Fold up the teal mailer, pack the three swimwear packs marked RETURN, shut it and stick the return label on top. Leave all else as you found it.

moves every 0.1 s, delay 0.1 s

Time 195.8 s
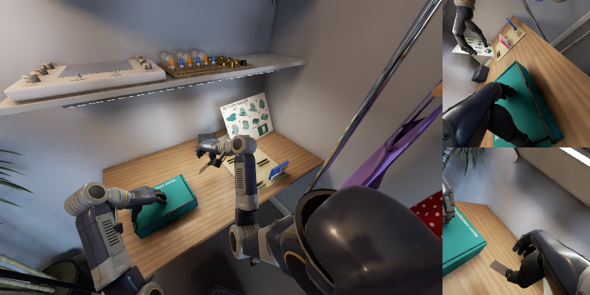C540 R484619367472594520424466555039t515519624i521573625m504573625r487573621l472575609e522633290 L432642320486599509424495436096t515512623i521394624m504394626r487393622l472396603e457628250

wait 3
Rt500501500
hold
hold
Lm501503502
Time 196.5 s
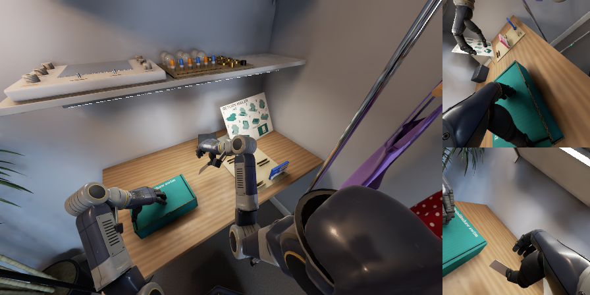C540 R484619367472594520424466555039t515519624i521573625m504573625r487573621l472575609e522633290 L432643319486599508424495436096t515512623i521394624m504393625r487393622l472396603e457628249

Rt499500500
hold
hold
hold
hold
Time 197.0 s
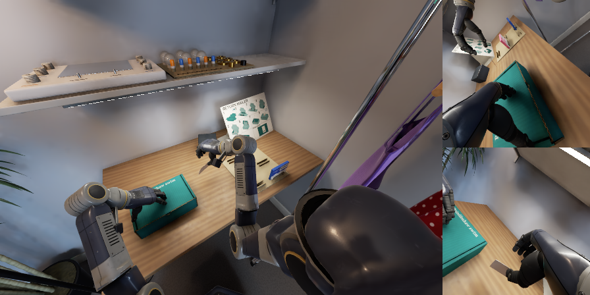C540 R484619367472594520424466555038t515519624i521573625m504573625r487573621l472575609e522633290 L432642319486599508424495436096t515512623i521394624m504394625r487393622l472396603e457628250

hold
hold
hold
Rt500499500
hold
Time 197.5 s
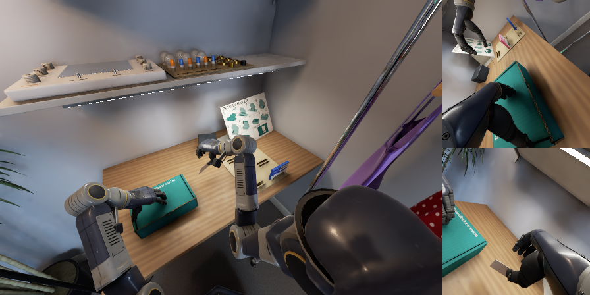C540 R484619367472594520424466555038t515519624i521573625m504573625r487573621l472575609e522633290 L432642319486599508424495436096t515512623i521394624m504394625r487393622l472396603e457628250

hold
Rt501500500
hold
hold
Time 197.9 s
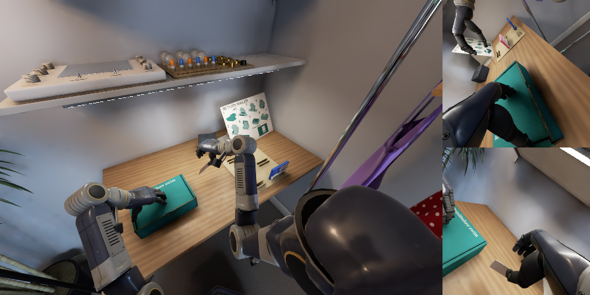C540 R484619367472594520424466555039t515519624i521573625m504573625r487573621l472575609e522633290 L432642319486599508424495436096t515512623i521394624m504394625r487393622l472396603e457628250

hold
hold
hold
hold
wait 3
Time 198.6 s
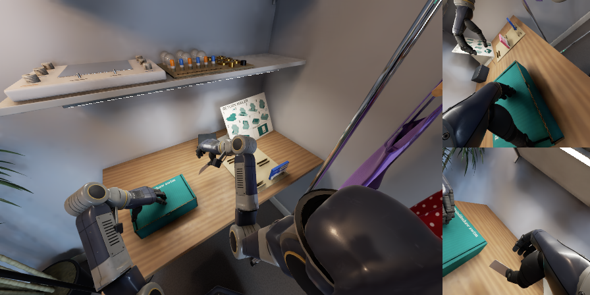C540 R484619367472594520424466555039t515519624i521573625m504573625r487573621l472575609e522633290 L432642319486599508424495436096t515512623i521394624m504394625r487393622l472396603e457628250

hold
Rt500501500
hold
Rt499501500
hold
Rt499500500
hold
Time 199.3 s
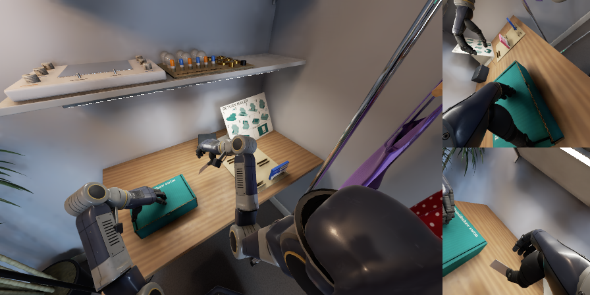C540 R484619367472594520424466555038t515520624i521573625m504573625r487573621l472575609e522633290 L432642319486599508424495436096t515512623i521394624m504394625r487393622l472396603e457628250

hold
Rt500499500
hold
hold
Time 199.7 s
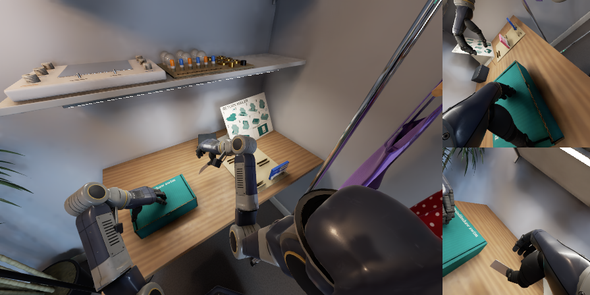C540 R484619367472594520424466555039t514519624i521573625m504573625r487573621l472575609e522633290 L432642319486599508424495436096t515512623i521394624m504394625r487393622l472396603e457628250

Rt501499500
hold
hold
hold
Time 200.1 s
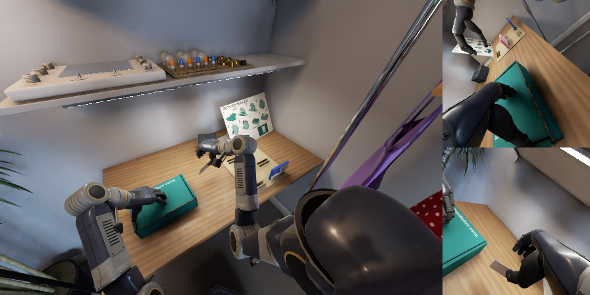C540 R484619367472594520424466555040t515518624i521573625m504573625r487573621l472575609e522633290 L432642319486599508424495436096t515512623i521394624m504394625r487393622l472396603e457628250

Rt500501500
hold
Lm500503501
hold
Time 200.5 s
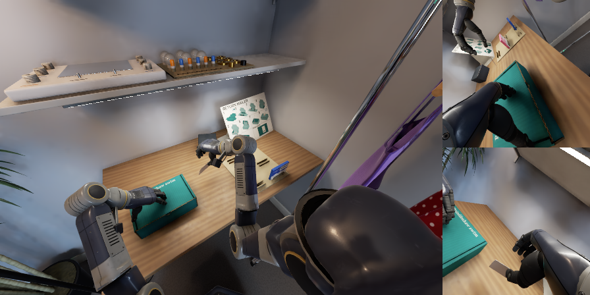C540 R484619367472594520424466555039t515519624i521573625m504573625r487573621l472575609e522633290 L432642319486599508424495436096t515512623i521394624m504394625r487393622l472396603e457628250

hold
hold
Lm501502501
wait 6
Rt499500500
hold
hold
hold
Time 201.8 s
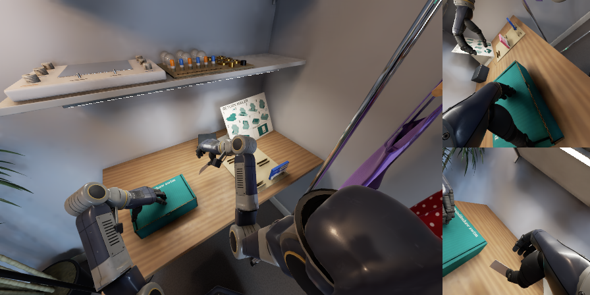C540 R484619367472594520424466555039t515519624i521573625m504573625r487573621l472575609e522633290 L432642319486599508424495436096t515512623i521394624m504394625r487393622l472396603e457628250

hold
hold
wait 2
Rt500501500
hold
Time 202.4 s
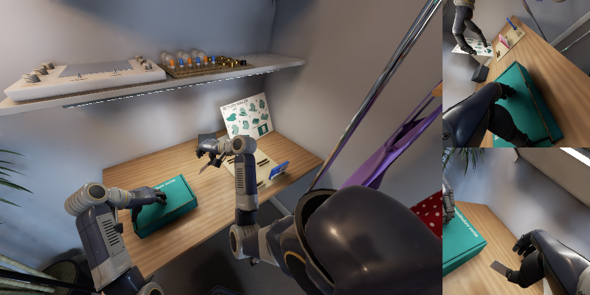C540 R484619367472594520424466555039t514519624i521573625m504573625r487573621l472575609e522633290 L432642319486599508424495436096t515512623i521394624m504394625r487393622l472396603e457628250

Rt501500500
hold
hold
hold
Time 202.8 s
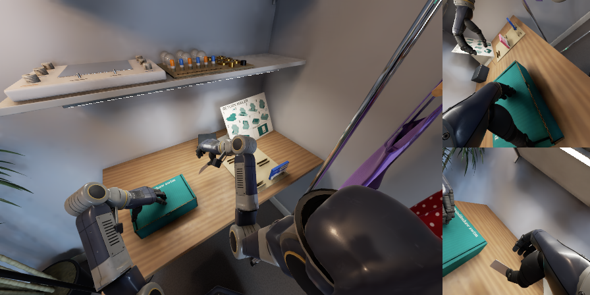C540 R484619367472594520424466555039t515519624i521573625m504573625r487573621l472575609e522633290 L432642319486599508424495436096t515512623i521394624m504394625r487393622l472396603e457628250

hold
hold
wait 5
Rt499500500
hold
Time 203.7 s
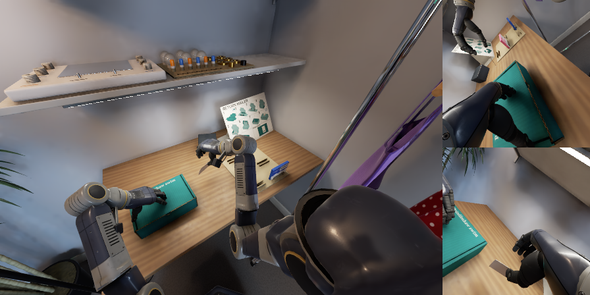C540 R484619367472594520424466555039t515519624i521573625m504573625r487573621l472575609e522633290 L432642319486599508424495436096t515512623i521394624m504394625r487393622l472396603e457628250

hold
Lm501503502
hold
hold
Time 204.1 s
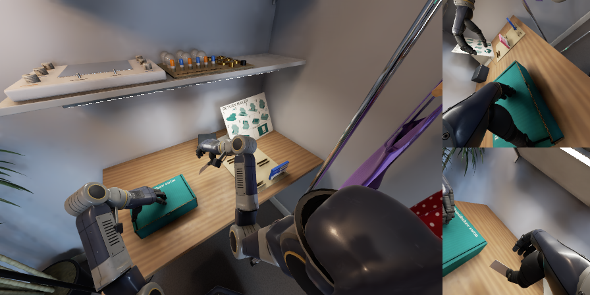C540 R484619367472594520424466555039t515519624i521573625m504573625r487573621l472575609e522633290 L432642319486599508424495436096t515512623i521394624m504394625r487393622l472396603e457628250

hold
hold
Rt501500500
Lm501503501
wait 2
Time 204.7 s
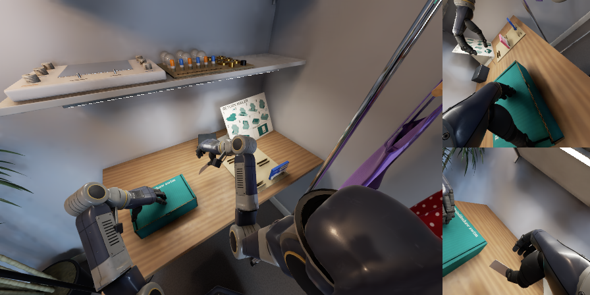C540 R484619367472594520424466555039t515519624i521573625m504573625r487573621l472575609e522633290 L432642320486599509424495436096t515512623i521394624m504394626r487393622l472396603e457628250

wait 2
Lm500502500
hold
Rt500499500
hold
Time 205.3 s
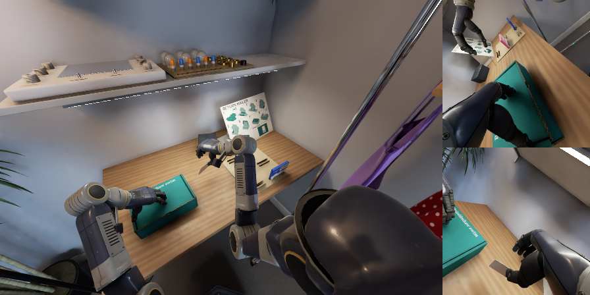C540 R484619367472594520424466555039t515519624i521573625m504573625r487573621l472575609e522633290 L432643319486599508424495436096t515512623i521394624m504394625r487393622l472396603e457628249

hold
Lm501503502
hold
Rt499500500
hold
Rt499501500
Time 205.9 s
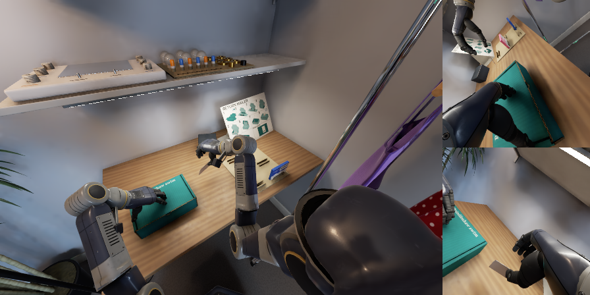C540 R484619367472594520424466555039t515518624i521573625m504573625r487573621l472575609e522633290 L432642319486599508424495436096t515512623i521394624m504394625r487393622l472396603e457628250

hold
hold
Rt501500500
hold
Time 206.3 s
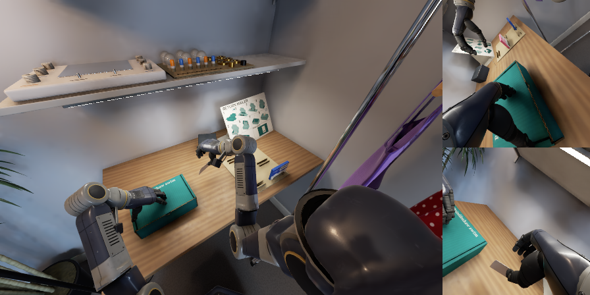C540 R484619367472594520424466555039t514519624i521573625m504573625r487573621l472575609e522633290 L432642319486599508424495436096t515512623i521394624m504394625r487393622l472396603e457628250

hold
hold
hold
hold
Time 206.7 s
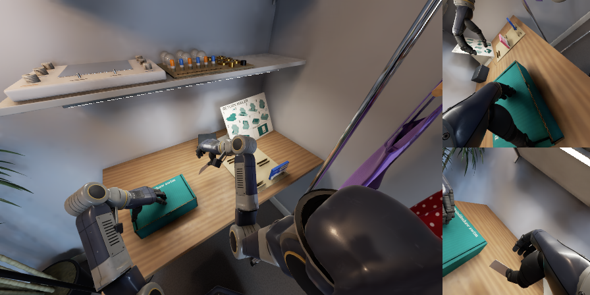C540 R484619367472594520424466555039t515519624i521573625m504573625r487573621l472575609e522633290 L432642319486599508424495436096t515512623i521394624m504394625r487393622l472396603e457628250

hold
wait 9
L498492498
R498499498 L494481496
R491493494499501501500 L483480494m500499500e494489515
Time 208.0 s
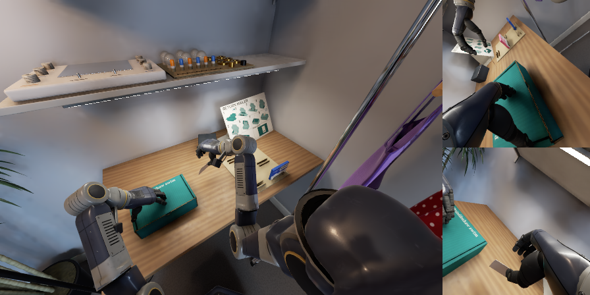C540 R484619367472594520424466555039t515519624i521573625m504573625r487573621l472575609e523633290 L432641319486599507424494436096t515512623i521394624m504395626r487393622l472396603e456627250

R483488488499503501500 L471487492m499498499
R478485485499504501500t499500500 L463493494
R476486484499504502500e489499495 L461497498
R474489484499504502500 L462499501
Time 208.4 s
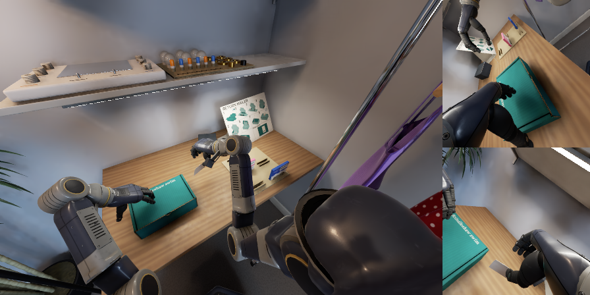C540 R477615363472594520427466559039t515519624i521573625m504573625r487573621l472575609e520632289 L421635317485599506424492436096t515512623i521394624m504394626r487393622l472396603e451623256

R472494483499504502500 L466500503
R470498482499505503500 L479500502
R469501481498505503500t501500500
R469502480498505502500
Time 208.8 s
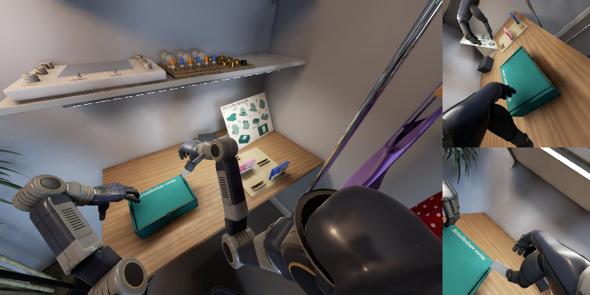C540 R465612356470593520432464564039t514519624i521573625m504573625r487573621l472575609e518632284 L407636318485599506424492436096t515512623i521394624m504394625r487393622l472396603e444619260

R469502480499505502500
R469503481499505503500
R469503481499505503500
R472502482499504502500
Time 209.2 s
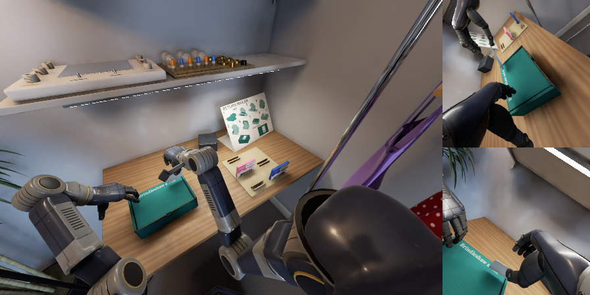C540 R453613349468593520438464569039t515519624i521573625m504573625r487573621l472575609e516633280 L407635318485599506424492436096t515512623i521394624m504394625r487393622l472396603e443619260

R475502483
R477502484500501501500
R480502485
R488501490500500500500
